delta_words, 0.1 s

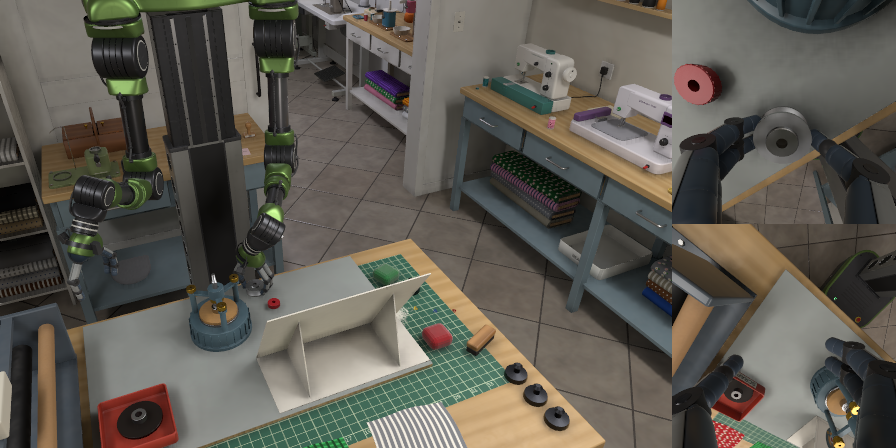R -609 900 1100, 0 100 1, 38 -1 93, 90, tips 0 -54 146, 12 53 146, -12 53 147. L -251 1101 1324, 3 100 -1, -94 3 35, 49, tips 0 34 146, 12 -32 147, -12 -32 147. Base. Camera 1971, 0 55 83, 100 0 0

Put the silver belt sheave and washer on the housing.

R right 0 open 1t500500500i500500500m500500500 L down 1 tipaway 0 close 21t500484496i500512498m500511498 B500500500
